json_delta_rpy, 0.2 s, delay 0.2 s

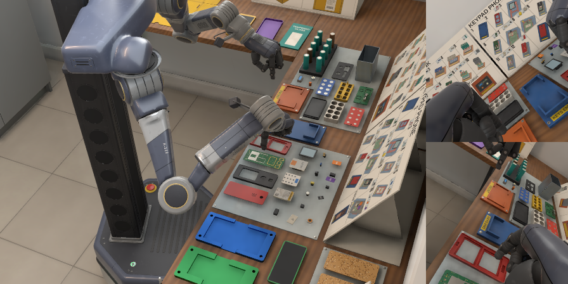R 407 -124 831, -13 6 -99, 39 92 0, 32, tips 15 14 124, 15 78 125, 6 44 74, -10 40 66, -21 39 59. L 409 116 876, 28 -14 -95, -85 42 -32, 0, tips 21 -44 80, 17 -48 125, 6 -44 74, -10 -40 66, -22 -38 59. Base. Camera 439 -1351 1992, -11 72 -69, 99 10 -6

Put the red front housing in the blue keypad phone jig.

{"right": {"position": {"x": 0.9, "y": 14.0, "z": -5.7}, "rotation": {"roll": -0.1, "pitch": 0.1, "yaw": 0.3}}, "left": {"position": {"x": 0.0, "y": 0.4, "z": 0.0}}}
